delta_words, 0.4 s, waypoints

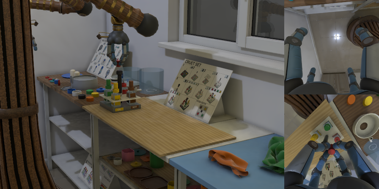R -135 431 2382, 0 100 -1, 79 1 61, 19, tips 0 -19 178, 19 0 178, -1 20 178, -20 0 178. L -772 389 2687, 0 100 0, 94 0 -33, 195, tips 0 110 179, 110 0 179, 0 -110 179, -110 0 179. Base. Camera 698, 0 25 97, 100 0 0

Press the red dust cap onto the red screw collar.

R right 25 down 44 away 30 cw 8 close 15t500508496i490500495m500488494r511501494 L right 0 B500500500
